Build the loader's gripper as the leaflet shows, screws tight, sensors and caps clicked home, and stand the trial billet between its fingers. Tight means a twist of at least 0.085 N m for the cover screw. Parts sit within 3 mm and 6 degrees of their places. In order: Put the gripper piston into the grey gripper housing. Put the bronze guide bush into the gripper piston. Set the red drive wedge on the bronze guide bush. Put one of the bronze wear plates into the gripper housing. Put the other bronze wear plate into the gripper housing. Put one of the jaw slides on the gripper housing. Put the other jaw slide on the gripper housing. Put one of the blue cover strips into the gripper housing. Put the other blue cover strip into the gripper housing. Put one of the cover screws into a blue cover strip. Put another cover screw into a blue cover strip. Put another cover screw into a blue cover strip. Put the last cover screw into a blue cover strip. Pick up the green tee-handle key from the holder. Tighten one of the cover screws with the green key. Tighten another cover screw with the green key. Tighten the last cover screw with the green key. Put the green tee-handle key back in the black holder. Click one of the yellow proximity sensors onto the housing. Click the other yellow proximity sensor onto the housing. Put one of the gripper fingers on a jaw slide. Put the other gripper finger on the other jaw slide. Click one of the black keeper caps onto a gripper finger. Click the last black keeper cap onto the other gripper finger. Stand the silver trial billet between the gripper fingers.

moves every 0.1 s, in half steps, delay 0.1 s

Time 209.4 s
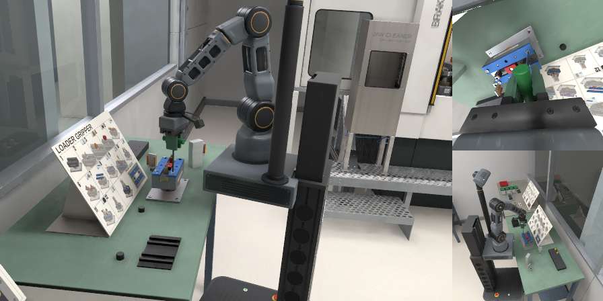C520 R461615564500600500449500414016e521511591

R498500500500618500500
R498500500500618500500
R498500498502618500500
R498500500502618500500
R498500502500618500500
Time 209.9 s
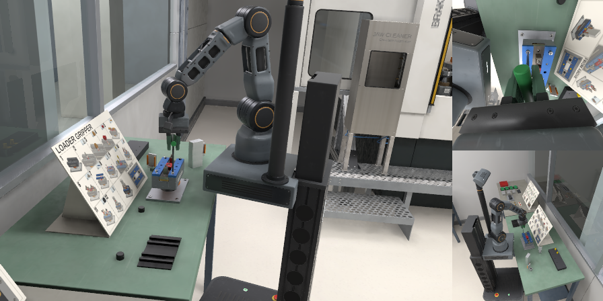C520 R461615563500600501400500508016e520511591

R496500502500620500500
R498500502500618500500
R498500502502618500500
R500500502502618502500
R498500504500618500500
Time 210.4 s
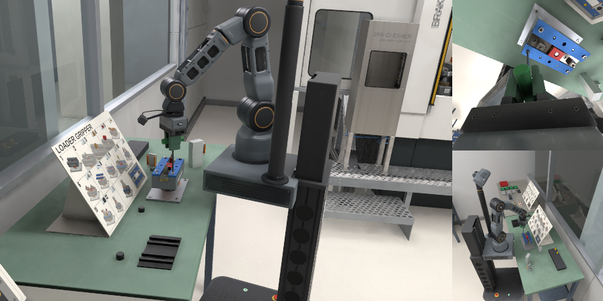C520 R460615564501600500463500593016e520511591

R498500504500620500500
R498500504502620500500
R502500504502618502500
R502500504502618502500
R500500504502618500500
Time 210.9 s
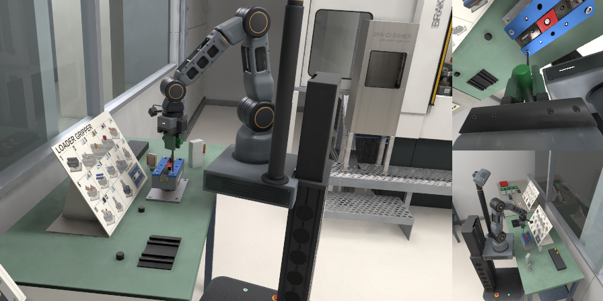C520 R460615564500600500568500574016e520511591

R502500502502618500500
R502500502502618500500
R502500502502618502500
R502500502502620500500
R502500502502620500500
